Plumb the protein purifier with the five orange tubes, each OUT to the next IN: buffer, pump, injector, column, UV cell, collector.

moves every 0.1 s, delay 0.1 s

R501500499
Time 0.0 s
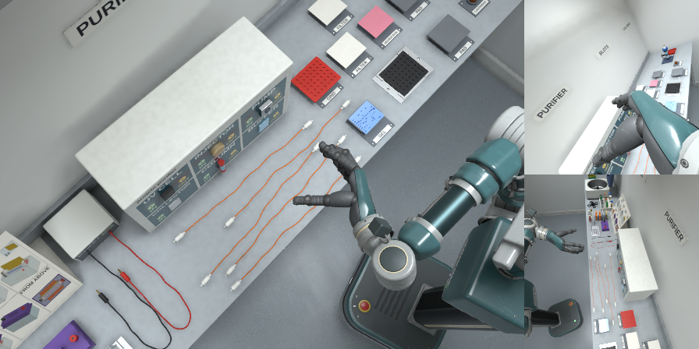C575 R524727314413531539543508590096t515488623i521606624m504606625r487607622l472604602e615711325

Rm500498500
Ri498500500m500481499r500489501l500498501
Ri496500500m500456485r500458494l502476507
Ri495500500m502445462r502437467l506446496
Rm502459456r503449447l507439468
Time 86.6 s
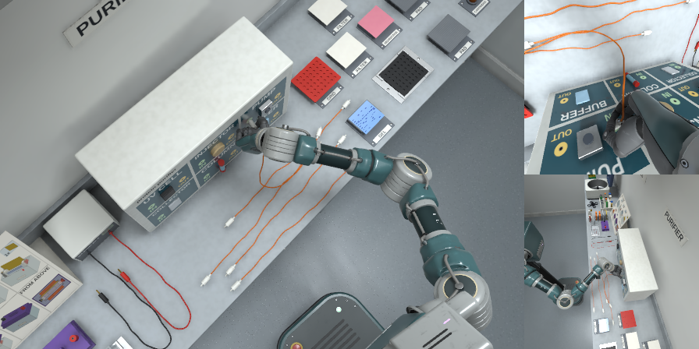C575 R495817377483543589456577454000t522542603i519552605m506546561r490543555l478542550e587797332

R499499501t499513493i503486492
R500500501t499512494i503487493
R500501501t498512493
R500501501t498511494i502488493
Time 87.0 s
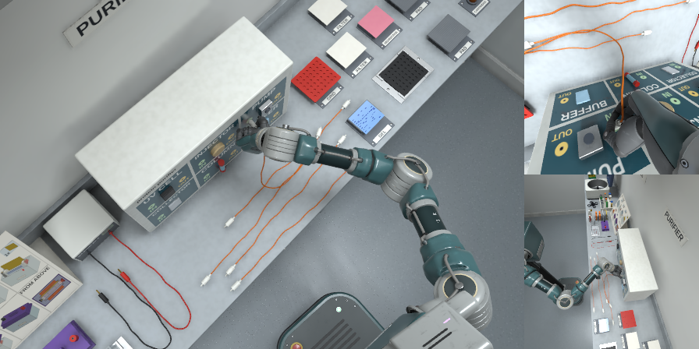C575 R495817377482543589456577454000t521542604i519551607m506546561r490543555l478542550e588797332

hold
hold
Rt498511494i502489493
hold
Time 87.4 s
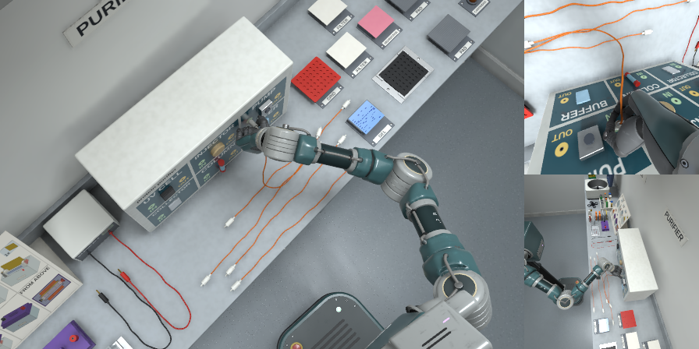C575 R495817377483543589456577454000t521541605i520551607m506546561r490543555l478542550e588798332

R500500500503499502500
R500501500505497505500
R500502500507495507500
R500501501509494508500
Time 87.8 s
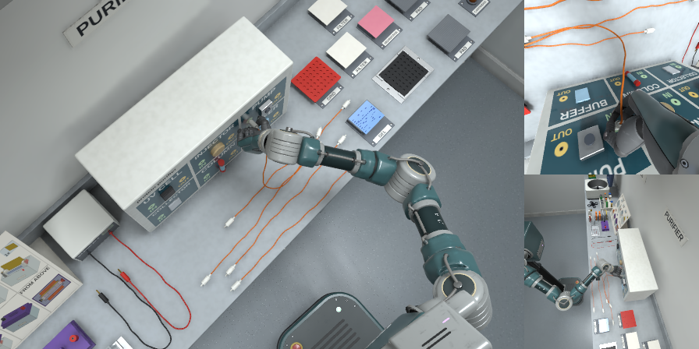C575 R495818377477536590453577457000t521542605i519551607m506546561r490543555l478542550e592799331

R499502501510494508500
R499502501509494509500
R499502500509494508500
R499501500508495507500
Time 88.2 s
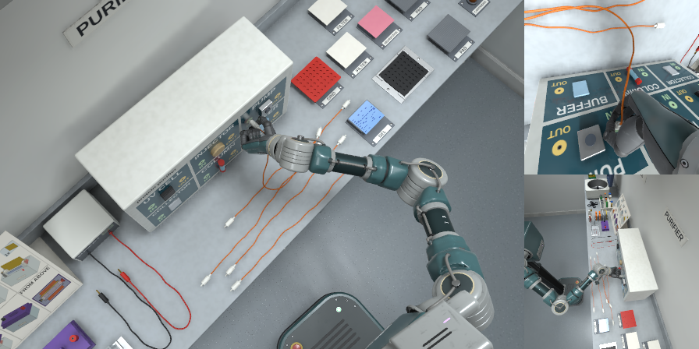C575 R495818378466520592447576463000t521542605i519551607m506546561r490543555l478542550e600803330

R498501501507496506500
R498500501506496505500
hold
hold
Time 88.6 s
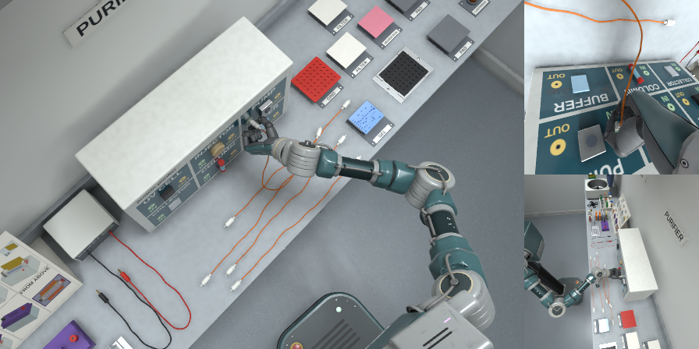C575 R495818379460511591444575466000t521541605i519551607m506546561r490543555l478542550e604804328

R498499499501500501500
hold
hold
R498499498
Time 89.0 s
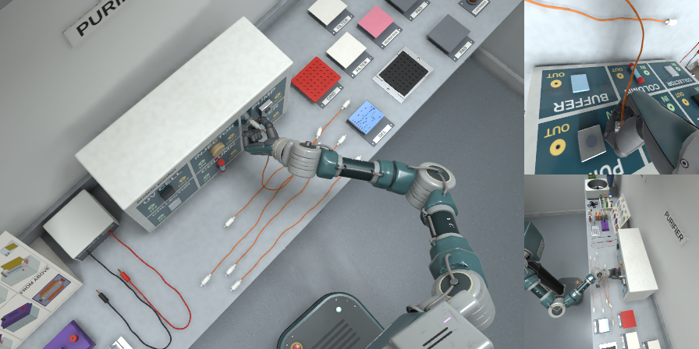C575 R495818379460510591443575467000t521541605i519551607m506546561r490543555l478542550e604805328

R497500498
R496501498
hold
hold
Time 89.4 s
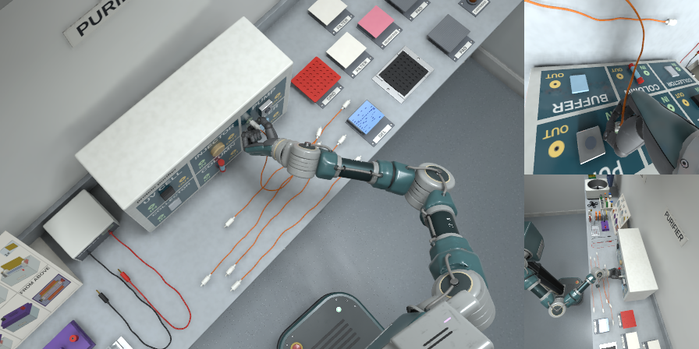C575 R494819378460510591443575467000t521541605i519551608m506546561r490543555l478542550e604805328

R500499499
hold
hold
R499499498
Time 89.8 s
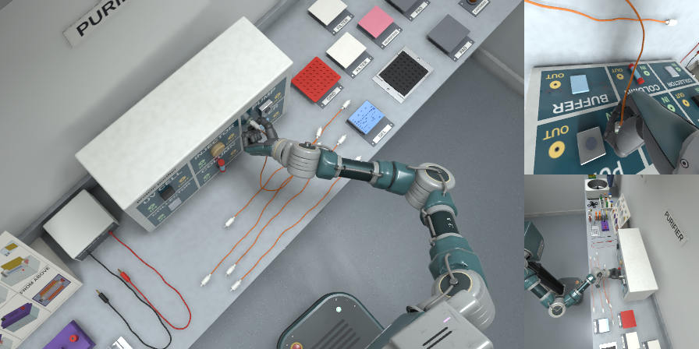C575 R494819378460510591443575467000t521541605i519551608m506546561r490543555l478542550e604805328

hold
Rt498508495i502492494l500501500
Rt498503498i501497497m500501499r499501498l500501499
Rt497499499i500500499m500500501r499501500l500501500
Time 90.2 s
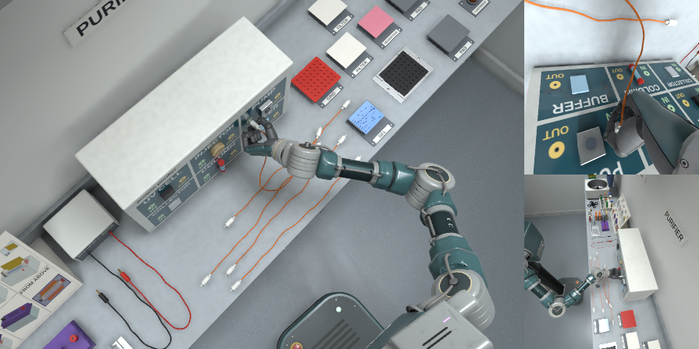C575 R494819378460510591443575467000t521541605i519551608m506546561r490543555l478542550e604805328

R498498499m500499503r500499502l501499502
R497498499t498501499i501498498m500498506r500498504l501498504
R496498500t499506497i502494496r500498504
R495499501t499511494i502491494m500499503r500500501l501500501
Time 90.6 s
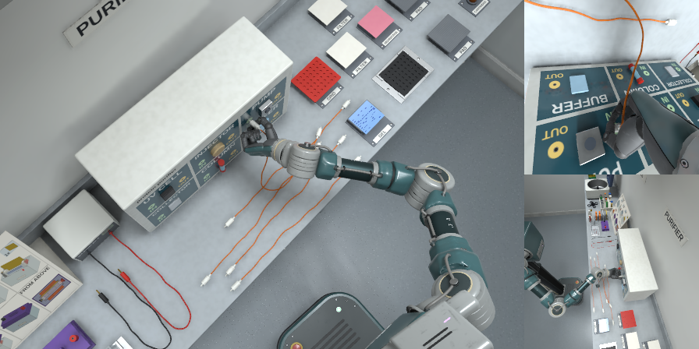C575 R494819378460510591443575467000t521539605i520551607m506545563r490542558l478541553e604805328

Rm500500501r500501499l501501499
Rm500500499r500501498l500501498
R499499498i502492495m500500498r500501498
Rl500500499
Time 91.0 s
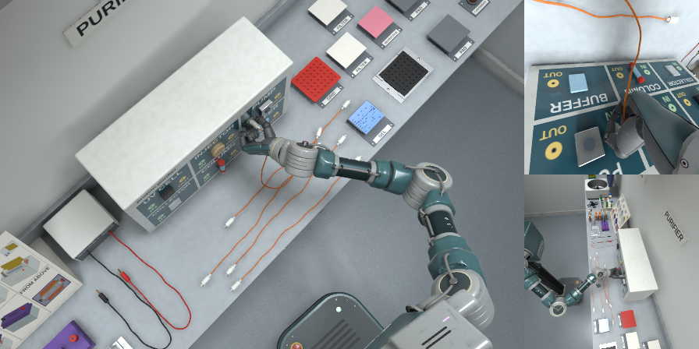C575 R493819379460510591443575467000t520540605i519550606m506545564r490543557l478542552e603805328

Rt500511494i502491495
hold
R500499497
R502499495
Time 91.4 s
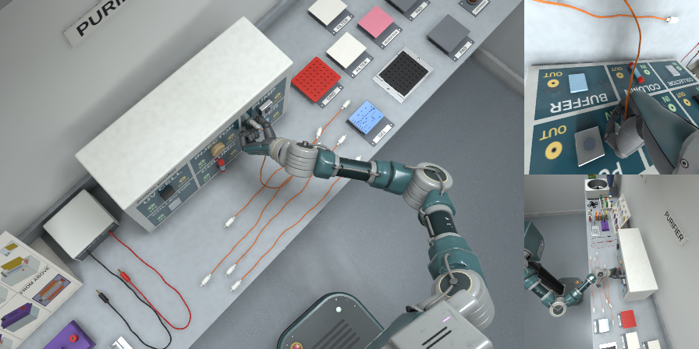C575 R493819379460510591443575467000t520540606i519550607m506545563r490543556l478542551e603805328

R506500492t499512494i502490494
R510501489
R513502486
R513508484t500512493
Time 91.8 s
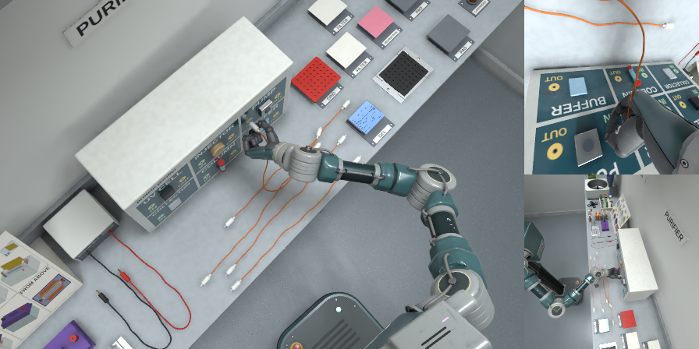C575 R497819375460510591443575467000t519541606i520550607m506545563r490543556l478542551e607806327

R511515483t500509494i502492495m500501499r500501498l500501499
R507522486500500499500t499504497i501497498m500501497l500501498
R503526491t500508495i502493496m500501499r500500499l500500499
R500529494t500511493i502490493m500500501l501499500
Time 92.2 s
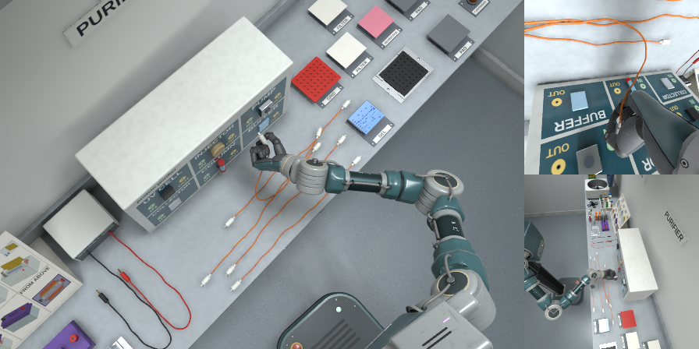C575 R500828370460510591443575467000t519540606i519551607m506546561r490544555l478543550e611809324

R499530495r500499501
R499530496t500512493i502489493
R499529497t501512493l500500501
R500528498500500499500
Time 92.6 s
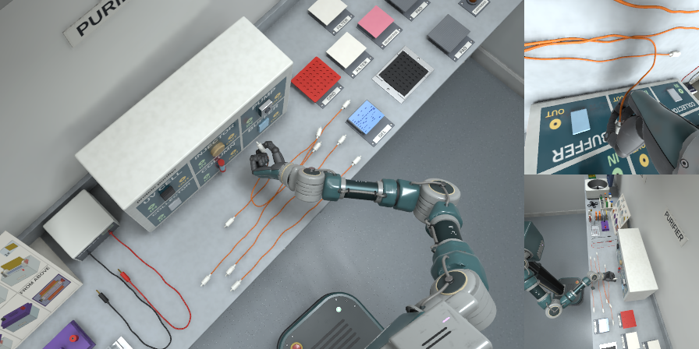C575 R499840369460510591443576467000t519541606i520550607m506546562r490543556l478542550e610813321

R500525498
R500521498
R500516498
R500508498
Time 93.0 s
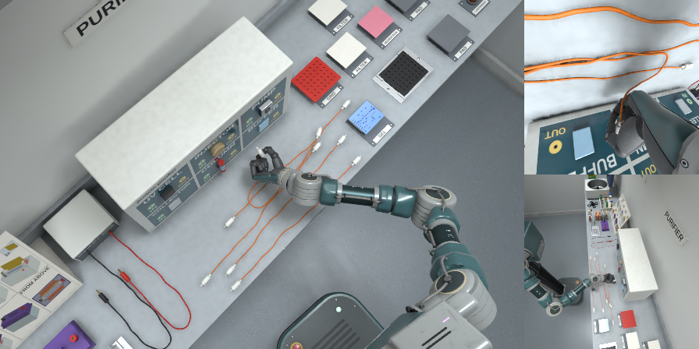C575 R499850369460511591444576467000t519541606i520550607m506546562r490543556l478542551e610817318

hold
R500500499
hold
hold
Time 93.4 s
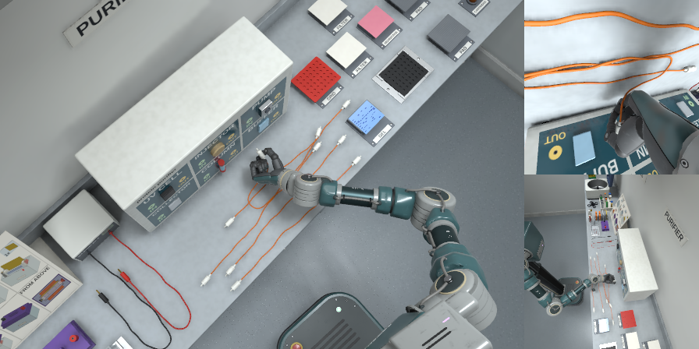C575 R499852369460511591444576467000t519541606i520550607m506546562r490543556l478542551e609818317

hold
R500499498499503503500
R500500497497507506500
R500501496496512508500
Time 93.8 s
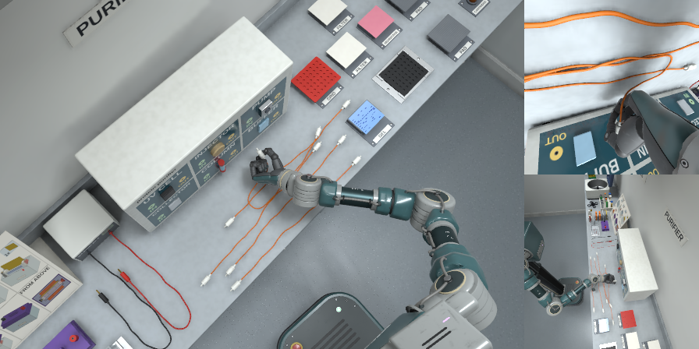C575 R499852369464511593439573468000t519541606i520550607m506546562r490543556l478542551e609819315

R500501495495516511500
R500502495494518513500
R500502496493519513500
R499501496493519514500
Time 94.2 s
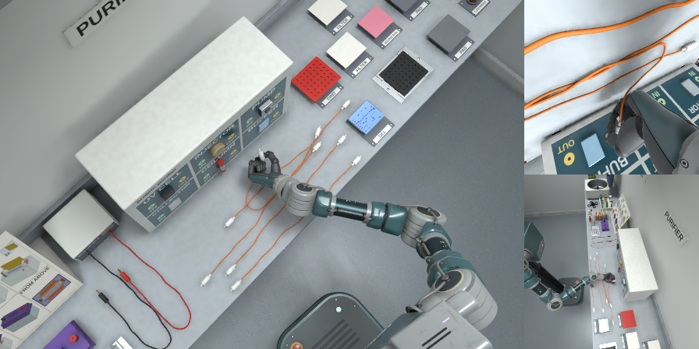C575 R500853368486516598421557480000t519541606i520550607m506546562r490543556l478542551e603828304

R499501496493519514500
R500502496493519513500
R500501497493520513500
R500501497493520514500e479507482
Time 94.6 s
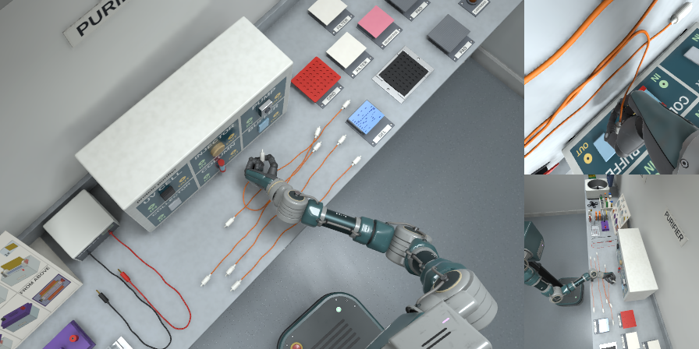C575 R501854367510527596408538499000t519541606i520550607m506546562r490543556l478542551e594834293

R500501497493519514500e484501494
R501500498494519513500e487497503
R500501498494520513500e487495507
R499503497493520514500t500507496i501494496m500500498r499501498l500501498e486495508
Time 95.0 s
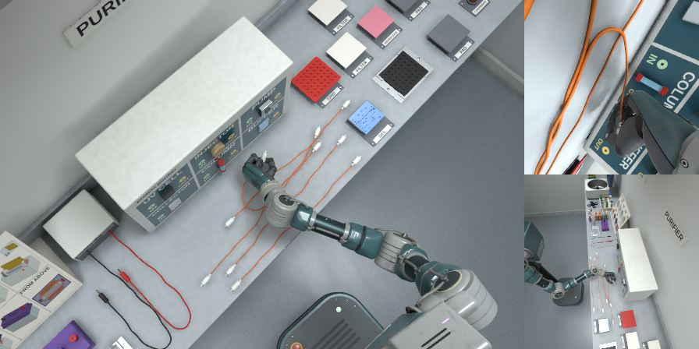C575 R502856366530541586405520524000t519541606i520550607m506545562r490543556l478542551e588834292

R498505496493519514500t499502498i500499499m500501497e486494507
R498507495493519514500t499501498i499500499m500499501r500500501l501500501e486494507
R498509494493519513500t499500499m500499504r500499503l501499503e486494507
R498509495494516511500i500499499m500498506r500498504l501498504e486496502
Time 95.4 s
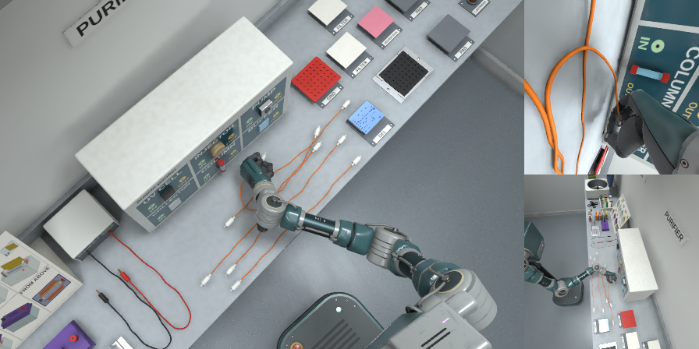C575 R502860364543557570413505549000t518540606i519552607m506545563r490543556l478542551e582832295

R498509496496512509500r500499503
R499511497497507505500m500500503r500499502l501499502
R500512497499503502500m500500502r500500502
R500507499t500502499i500498499
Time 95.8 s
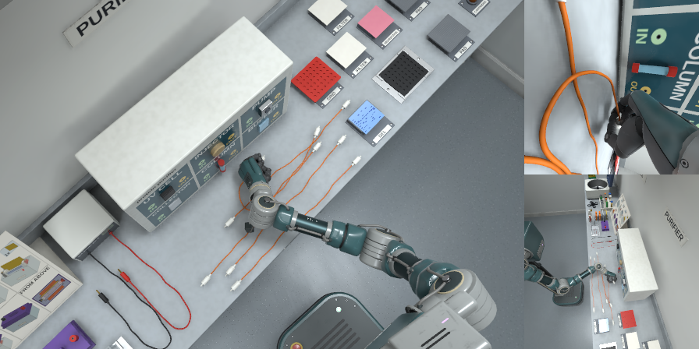C575 R502865363545564562419500559000t518540606i520552607m506544567r490542560l479540554e579831293

R500502498500500500500r500500501
hold
hold
hold
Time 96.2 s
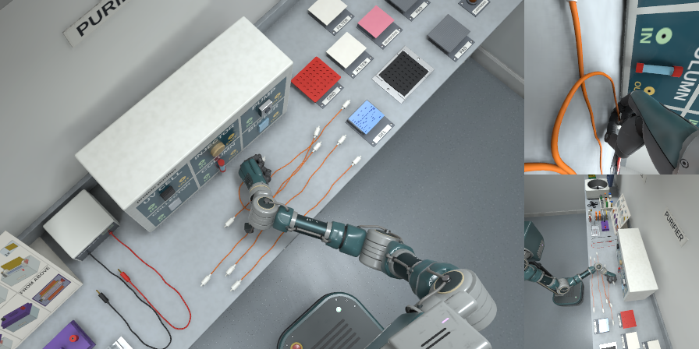C575 R502866363545564562419500559000t518540605i520552607m506544568r490542560l479540554e579831293

hold
hold
hold
hold
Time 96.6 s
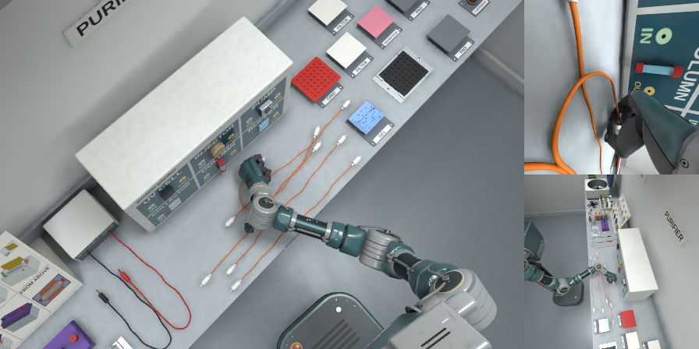C575 R502866363545564562419500559000t518540605i520552607m506544568r490542560l479540554e579831293

hold
hold
Rt499500500i500500499m500500501l500500501
Rt499493501i499508501m500500502r500500502l500500502
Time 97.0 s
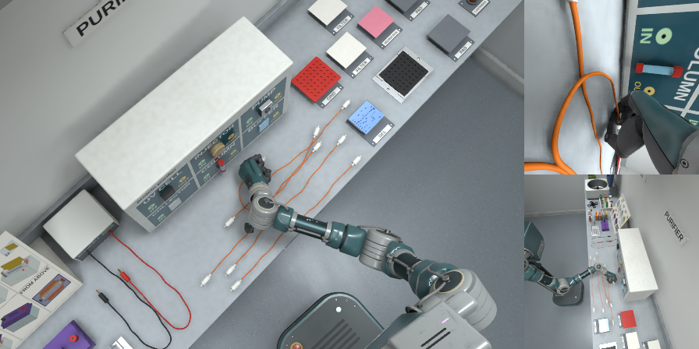C575 R502866363545564562419500559000t518540606i519552607m506544568r490542560l479540554e579831293

Rt499487500i498515500r500501503l500500503
Rt500486502i498516500m500500502r500501503l500500503
Ri498511500m500500503r500500502
Rt500496500i499504500m500500505
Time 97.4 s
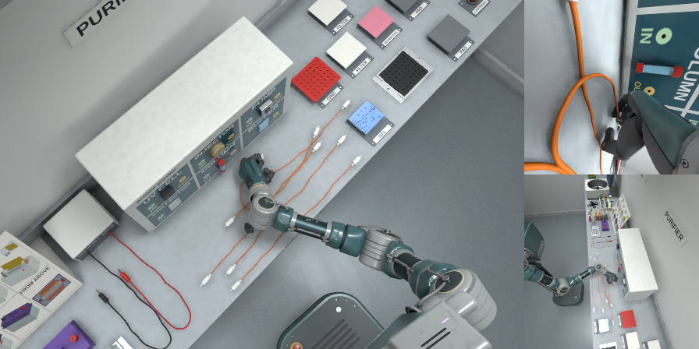C575 R502866363545564562419500559015t517526607i517569608m506544571r490542564l478540558e579831293

Rr500499501l500500501
Ri500499500m500500502
Rr500499501
Rr500499501l501499501
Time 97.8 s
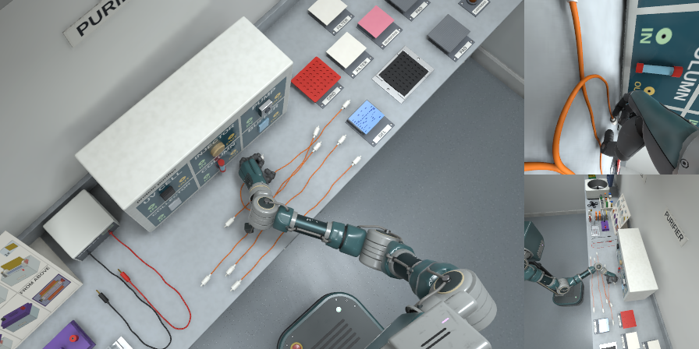C575 R502866363545564562419500559016t517525606i517569608m506544574r490541565l478540559e579831293

hold
Rr500499501
hold
R500499499
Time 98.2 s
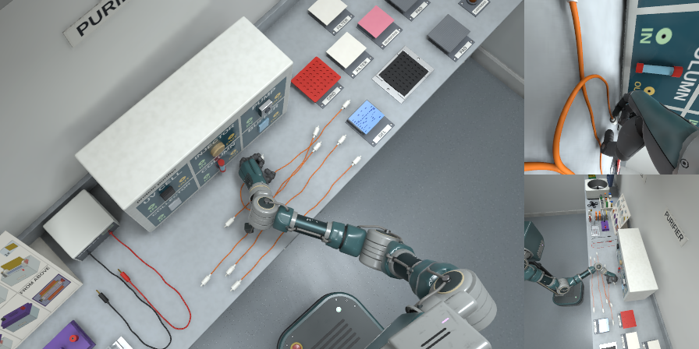C575 R502866363545564562419500559016t517525606i517569608m506544574r490540566l479539560e579831293

R500498499
R500496499
R500494499
R499492499
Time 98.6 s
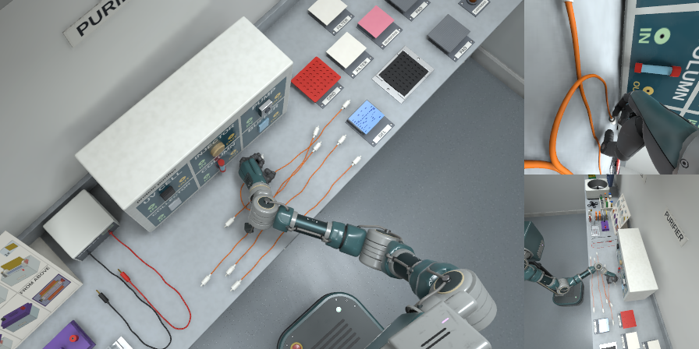C575 R502864363545564562419500559016t517525606i517569608m506544574r490540566l479539560e579831293

R500490499
R500488499e501497508
R500489499e502495511
R500491499e502495510
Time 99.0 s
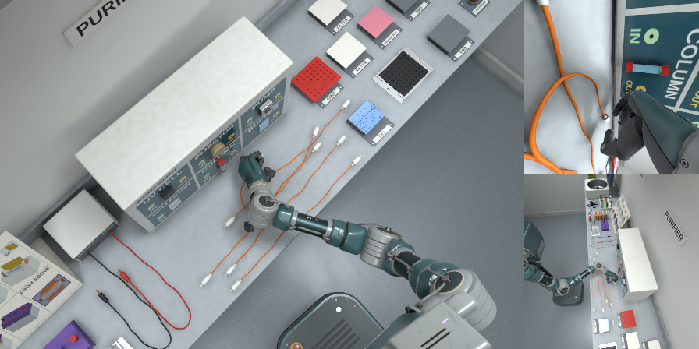C575 R501860363545564562419500559016t517525606i517569608m506544574r490540566l479539560e579830296

R500494499e501497507
hold
hold
hold
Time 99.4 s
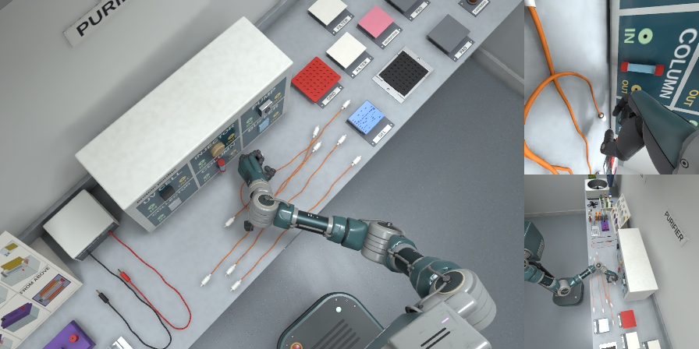C575 R501859363545564562419500559016t517525606i517569608m506544574r490540566l479539560e580830298

hold
hold
hold
R500499500
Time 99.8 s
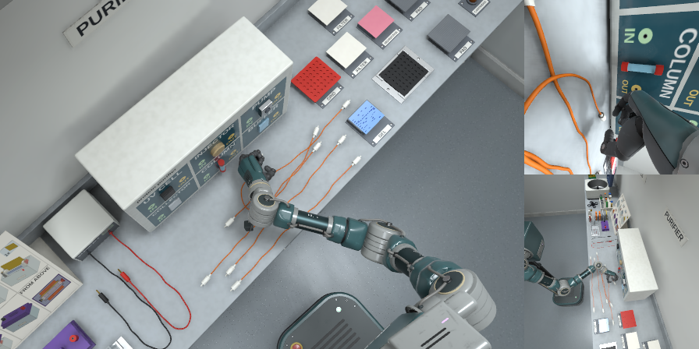C575 R501859363545564562419500559016t517525606i517569608m506544574r490540566l479539560e580830298

hold
hold
hold
hold
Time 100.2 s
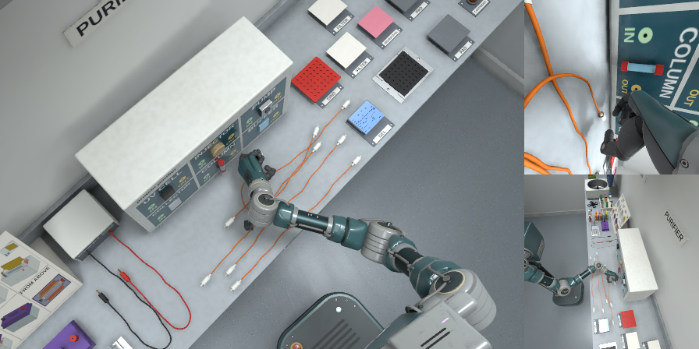C575 R501859363545564562419500559016t517525606i517569608m506544574r490540566l479539560e580830298

R500501500500496500500
R499504502500492501500
R498506503500488501500
R498506504500486501500
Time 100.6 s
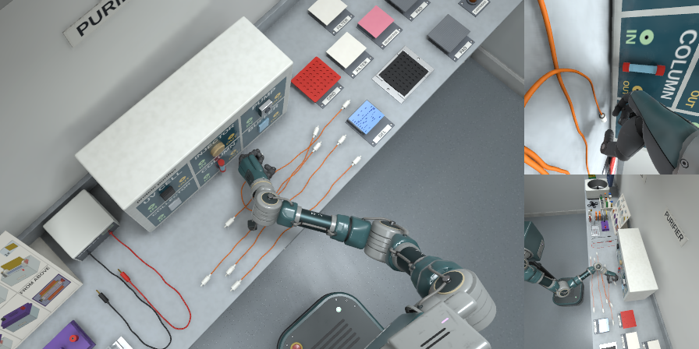C575 R501860364538564566413500550016t517525606i517569608m506544574r490540566l479539560e584830299

R498507504500487501500
R498508503500490501500
R499510501500494501500
R499510499
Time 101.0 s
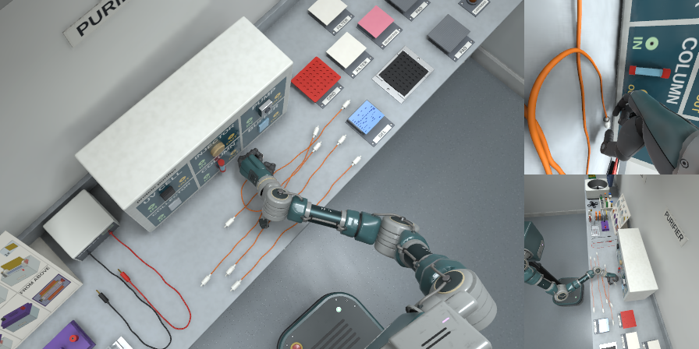C575 R500863366528565571407499537016t517525606i517569608m506544574r490540566l479539560e588829301

R500506498500499500500
hold
hold
hold
R500501499t500505500i500495500
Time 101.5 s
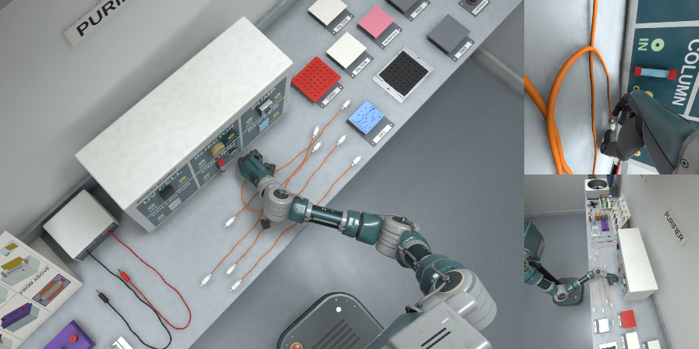C575 R500865366526565571407499536016t517525606i517569608m506544574r490540566l479539560e589830301

hold
R499501499i501495500
Ri501495500
Ri501495500
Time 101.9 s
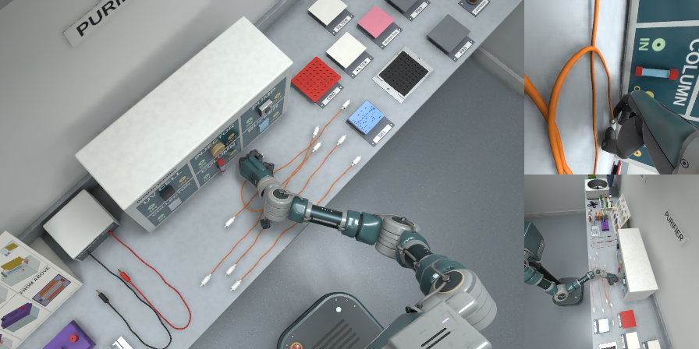C575 R499866366526565572407498536009t517530606i518564608m506544574r490540566l479539560e589830301

Rt500502500i500495500
Rt500503500i500495500
Rt500504500i500495500
Ri501495500
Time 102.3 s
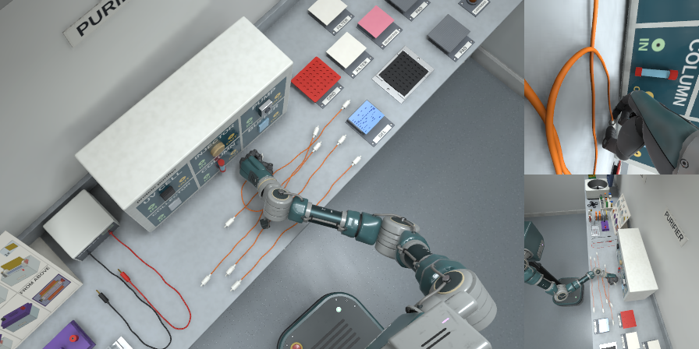C575 R499866366526565572407498536004t517532606i518559608m506544574r490540566l479539560e589830301

R501501498t500500499i500498499
Rt501501499i501498498r500500499
R501501499t500501499i500499499r500500499
R501500499t500500501i500501500r500500501
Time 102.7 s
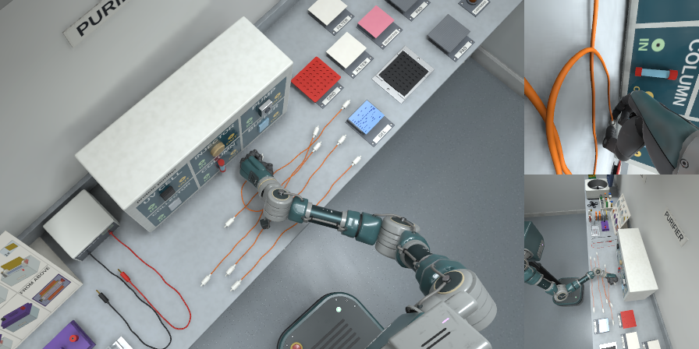C575 R499866366526565571407498536003t517533606i518558608m506544574r490540566l479539560e589830301

R501498498t500498501i500502501r500500501
R500497499t500497501i500502501
Rt500498500
R500498499i499503500
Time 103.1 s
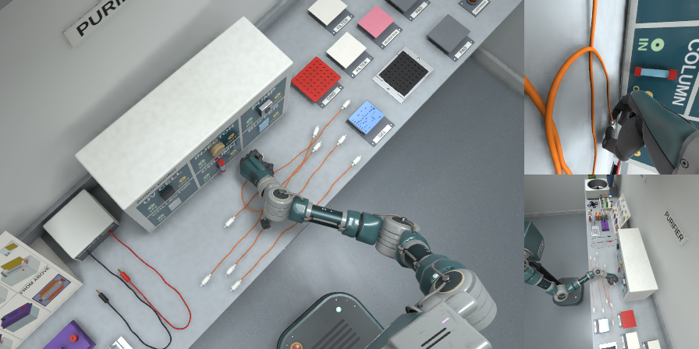C575 R499865366526565571407499536007t517530607i518560609m506544574r490540566l479539560e589830301

Rt500501499
hold
Rt500503499i500496499
Rt500505500i501494499
hold
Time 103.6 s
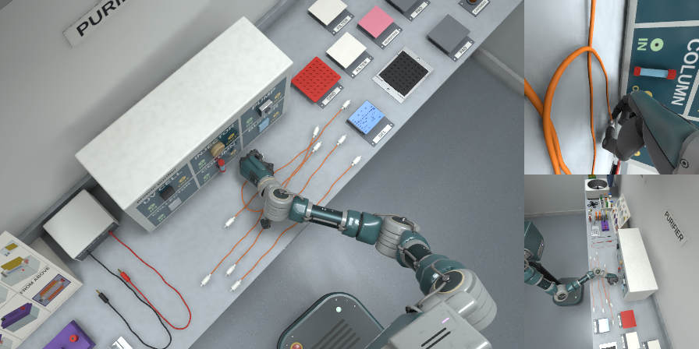C575 R499865366526565571407499536005t517532606i518561608m506544574r490540566l479539560e589830301

Rt500501500i500499499
Rt501501498i501497498m500500499r500500499l500500499
Rt501505496i501493496m500500497r500500497l500500497
Rt501508496i502491496l501500497
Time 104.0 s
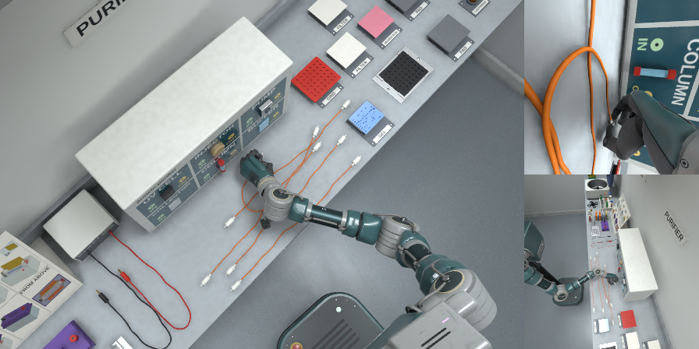C575 R499865366526565571407499536003t518533606i519559608m506544574r490540566l479539559e589830301

Rm500500497r500500497
Rt501509496i502491495m500500497r500500497l501501497
Ri501491495m500500497r500500497
Rm500500497r500500497l500500498
